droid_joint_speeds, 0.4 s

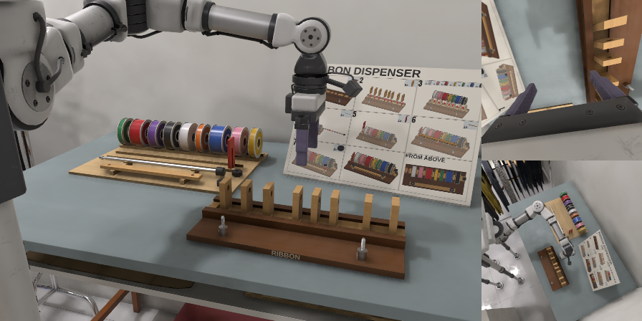R joints -21 106 98 100 75 80 5, 695 -247 125, 1 1 -100, -99 -14 -1, 104. Torso joints 608. Base. Camera -62 -500 383, 83 45 -33, 47 -88 -2

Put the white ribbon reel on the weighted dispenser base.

[-0.46, -0.01, -0.02, -0.01, 0.01, 0.02, 0.47, 0.06, 0.000, 0.000, 0.000, 0.000]
